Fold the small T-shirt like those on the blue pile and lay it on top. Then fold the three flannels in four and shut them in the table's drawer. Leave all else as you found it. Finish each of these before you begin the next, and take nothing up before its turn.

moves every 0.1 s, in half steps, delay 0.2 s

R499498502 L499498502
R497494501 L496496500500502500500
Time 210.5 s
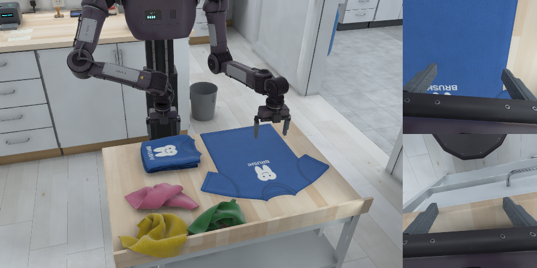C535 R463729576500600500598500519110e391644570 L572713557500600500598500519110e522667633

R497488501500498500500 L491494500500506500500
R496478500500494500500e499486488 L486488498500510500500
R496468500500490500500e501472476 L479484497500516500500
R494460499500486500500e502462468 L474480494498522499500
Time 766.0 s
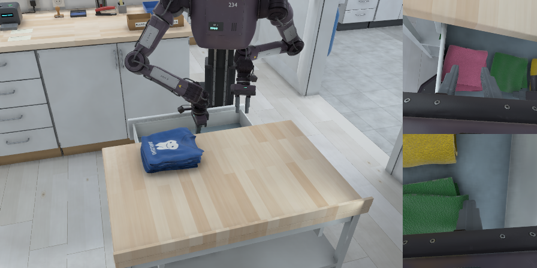C535 R499759623497599511471489595000e431670633 L550727623497585447406480472037e616670698

hold
R500500502
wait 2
R498500500
R496500500
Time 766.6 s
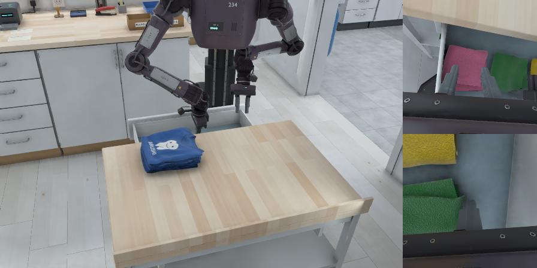C535 R499760623497599510472489595000e431670633 L550727623497585447406480472037e616670698

R494498498
R492498498
R490500498
R488500498
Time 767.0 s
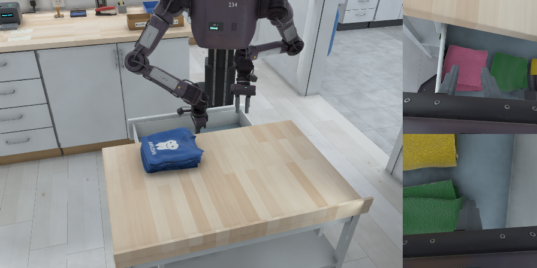C535 R498760623497599510472489595000e430670634 L550727623497585447406480472037e616670698

R488500496
R488500496
R490500496
R492498498
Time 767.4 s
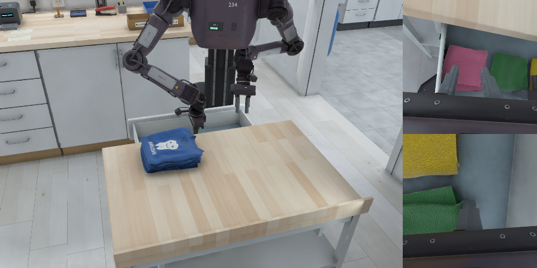C535 R495760622497599510472489595000e429669634 L550727623497585447406480472037e616670698

R492498500
R494500500
hold
R500498502500502500500
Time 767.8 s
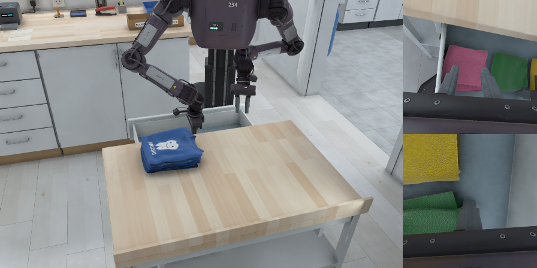C535 R494760621497599510472489595000e427668634 L550727623497585447406480472037e616670698

hold
hold
R500494502498500500500
R500486500496500498500
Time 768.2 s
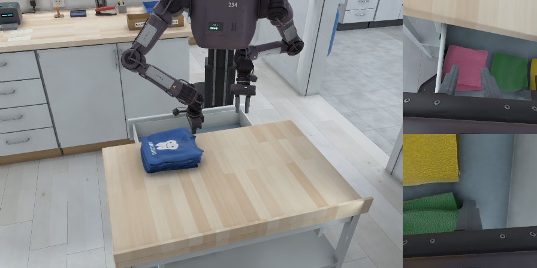C535 R493760621497599510472489596000e427668634 L550727623497585447406480472037e616670698

R502478500496498498500
R502470502494498498500
R500468502494500498500
R500468500494500498500
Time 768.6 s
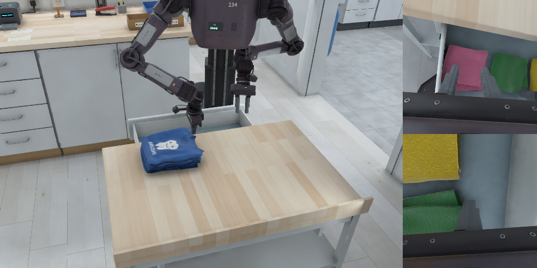C535 R494756621498600508471492596000e426667635 L550727623497585447406480472037e616670698

R500474500494500498500
R500482502
R502492502
hold
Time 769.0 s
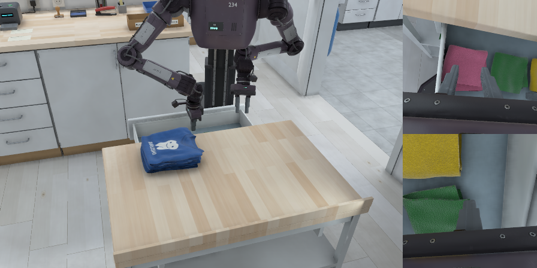C535 R493750621499600503471497596000e423665636 L550727623497585447406480472037e616670698

hold
hold
R504504504502500502500
R508512504504500502500
R514520506506500502500
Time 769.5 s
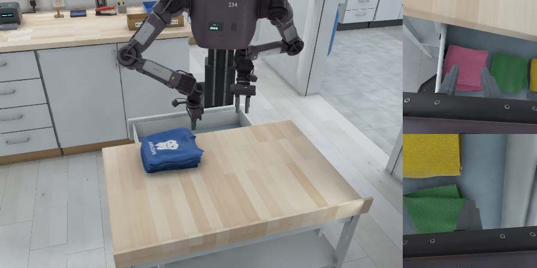C535 R494750621499600504472496596000e424665635 L550727623497585447406480472037e616670698

R516524508506500502500
R514524506506500502500
R510522504504500502500
R506518504502500502500
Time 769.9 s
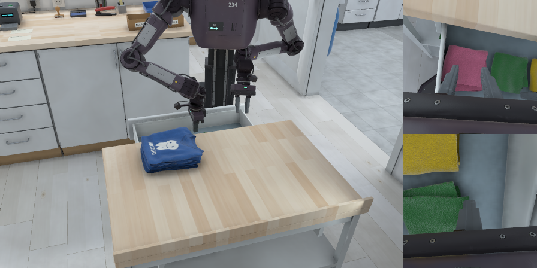C535 R497754622498600508472492596000e428668634 L550727623497585447406480472037e615670698

R502516504
R500514502
R500510502
R500508502
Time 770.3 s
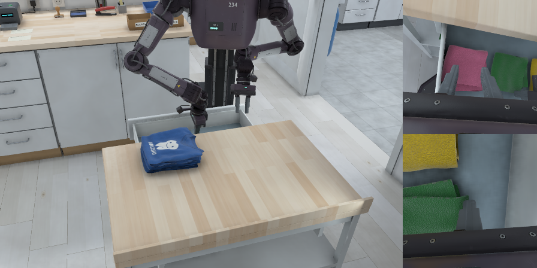C535 R498759623497599510472490595000e430670634 L550727623497585447406480472037e616670698

hold
R500502500
hold
hold
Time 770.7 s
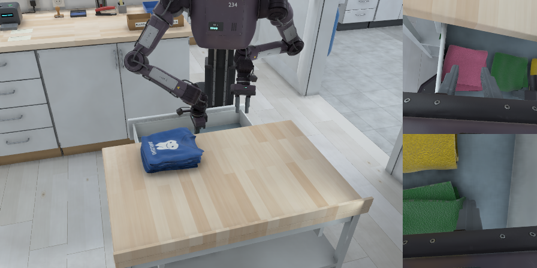C535 R498760623497599510472490595000e430670634 L550727623497585447406480472037e616670698

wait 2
R496500500
R494500498
R492500496
R490498496
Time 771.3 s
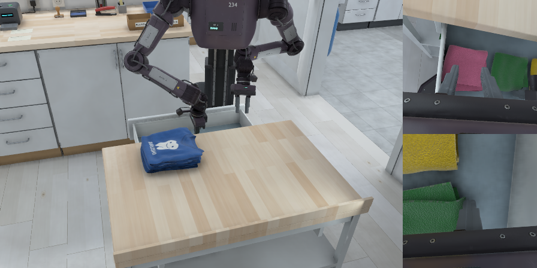C535 R497760622497599510472490595000e430670634 L550727623497585447406480472037e616670698

R488498496
R488500496
R490500496
R490500496
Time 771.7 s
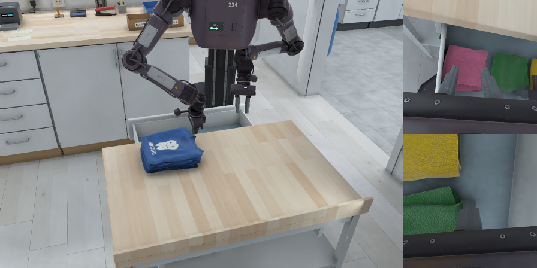C535 R494760621497599510472490595000e428669634 L550727623497585447406480472037e616670698

R490500496
hold
R496498500
R498498500
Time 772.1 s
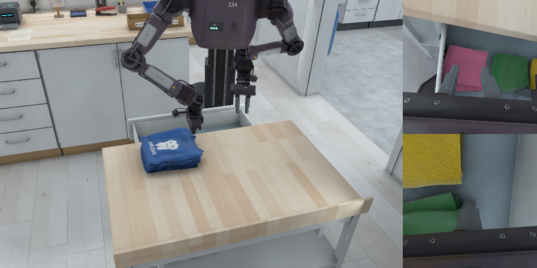C535 R493760620497599510472490595000e427668635 L550727623497585447406480472037e616670698

hold
hold
R500492502
R500482502496502498500
R500470502494502496500
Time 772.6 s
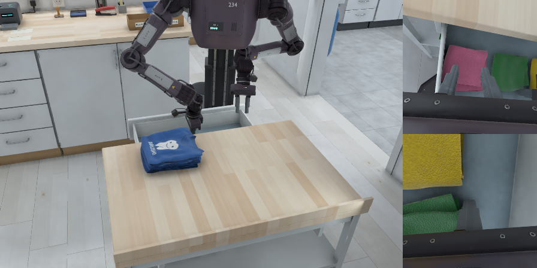C535 R492760620497599510472490595000e426667635 L550727623497585447406480472037e616670698

R500462504492500496500
R500458504492500498500
R500460504492500498500
R500468504492500498500
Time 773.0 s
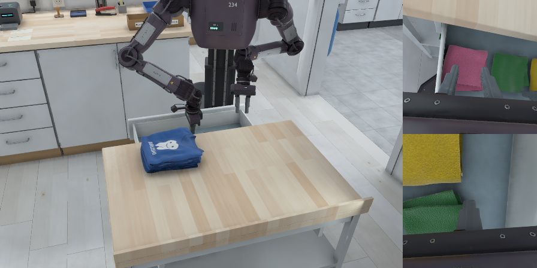C535 R492753621499600505472495596000e422665636 L550727623497585447406480472037e616670698

R500478504
R500488502498500500500
hold
hold
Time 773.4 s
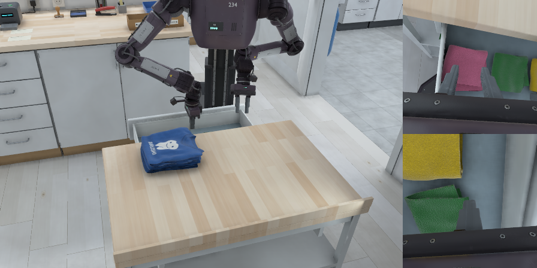C535 R492747621500600501472499596000e421663637 L550727623497585447406480472037e616670698

hold
R500490504496500498515 L504496502498500502503
R500476506492500494500 L510492504498500506500
R500464510488498490500 L518488506498500508500
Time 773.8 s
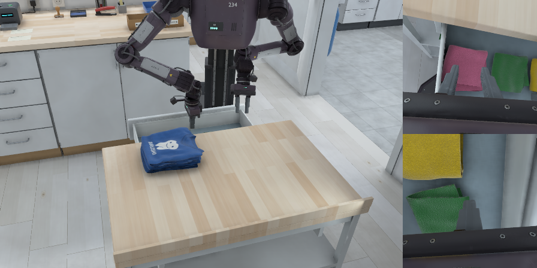C535 R492747621500600500472500596000e420663637 L550727623497585447406479472037e616670698

R500454512484498488500 L524484505496500510500
R498448514480498486500 L530480505494500512500
R498448516478498485500 L532478507496500514500
R498460518480498484500 L530480507496502514500
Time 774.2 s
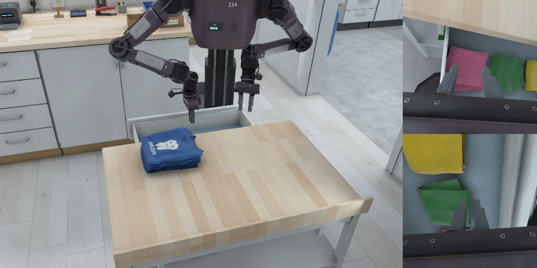C535 R492737623509599487472515595015e410655644 L556723624491583445408471473040e629662695

R500472516482498486500 L526482507496502512500
R500482516482500488515 L524484505496500510500
R496490518482500492500 L524488505496500508500
R492494518482500494500 L522490505496500508500
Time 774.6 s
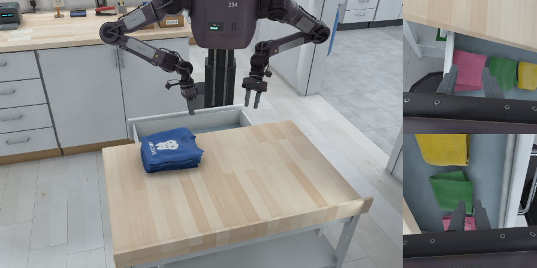C535 R492730627519595474473530591029e401642655 L561719625483580443411462474040e644648687

R492498516486500496500 L516490504498500508500
R494500514490500498500 L510492504e523474461
R498500512492500498500 L510496502498500504500e517482460
R496500512492502498500 L510496502498500504500e515482462
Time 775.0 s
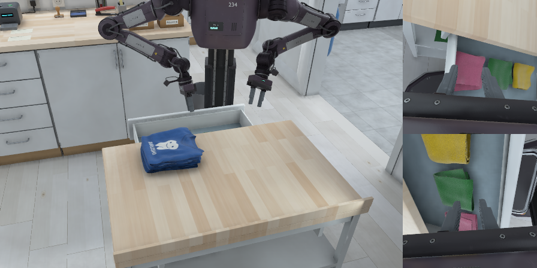C535 R490729631521591465474540588030e399640660 L565717626478578442413457475040e651639679

R496500512494502500500 L502494504500502504500e511488454
R498500512494500500500 L500494504498502504500e509494446
R498498512492500498500 L510496502498500504500e509488440
R496498514492500498500 L518498502e507482446
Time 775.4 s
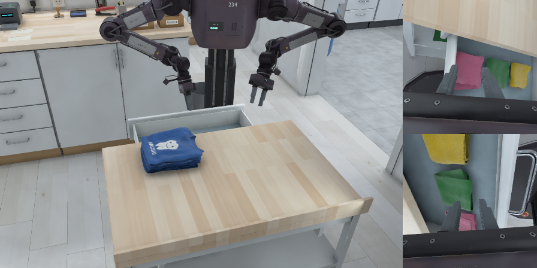C535 R490729633522589461475544586030e400642661 L566716626475577441415454476040e653637669

R498498514494500498500 L514496502500500502500e503484454
R498500514494500498500 L508496504500500502500e503488460
R496500514494500500500 L512496504498500502500e503486464
R496500516494500500500 L516496504498500502500e501482474
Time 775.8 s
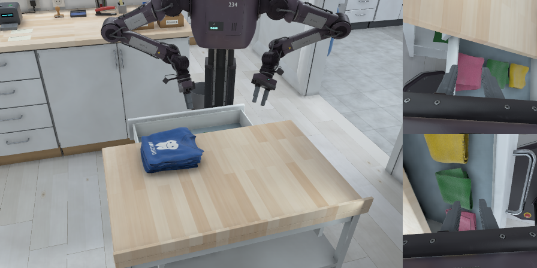C535 R489729636523587456476549584030e401644663 L569716626474576441416452476040e654633658

R498498516494502498500 L514496504e504482482
R498498514494502498500 L510496504500500502500e504482486
R496498516492500498500 L510494504498500504500e504478496
R495498528488500498500 L520492506498500508500
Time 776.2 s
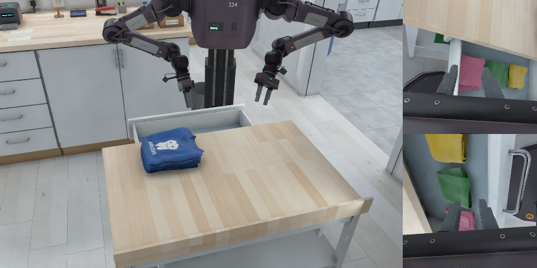C535 R489729638523585453477552582030e401645665 L572715626473575440416451476040e655630654

R491498542482502496500 L532490507498500510500
R489496548478502497500 L538488509496500510500
R489496546478500497500e509514538 L538488511496500510500e501430548
R489500544480502496500e509510544 L538490509496500510500e495438532
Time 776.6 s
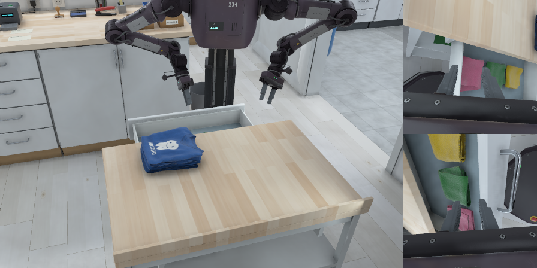C535 R487728646525578442478563575030e403649670 L578713627468572438420445477040e657615663

R489506542482504496500e515514544 L538492511498500510500e495444522
R489514540482504498500e519518544 L538492507498500510500e494452514
R487520540482504498500e523520545 L538494509498500510500e494460506
R487524540482504498500e525520545 L540492509496500510500e494468500
